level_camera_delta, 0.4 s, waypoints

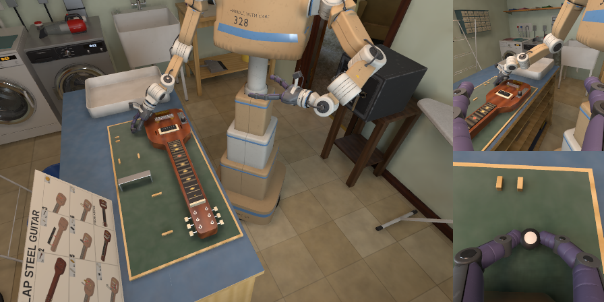R -473 862 999, -61 76 -25, -38 0 92, 17, tips 0 -15 145, 0 18 146. L 131 516 837, -80 7 60, 60 0 80, 126, tips 0 75 146, 0 -74 147. Base. Camera 888, 0 71 70, 100 1 0

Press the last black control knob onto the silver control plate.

R503452501500498500485t500516494i500475489 L500500500500500500500 B500500500
